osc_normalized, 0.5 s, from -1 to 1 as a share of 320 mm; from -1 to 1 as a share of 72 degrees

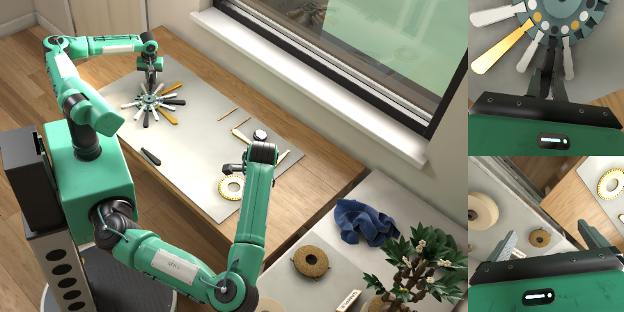R 478 -280 1111, 1 0 -100, 22 98 1, 110. L 419 670 821, 0 0 -100, -92 38 0, 18. Base. Camera 12 -1039 2317, 29 59 -75, 92 -38 6

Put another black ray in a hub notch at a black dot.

[0.000, 0.000, 0.000, 0.000, 0.000, 0.000, -1.00, 0.001, -0.001, -0.036, 0.000, 0.000, 0.000, 0.85, 0.000, 0.000, 0.000]
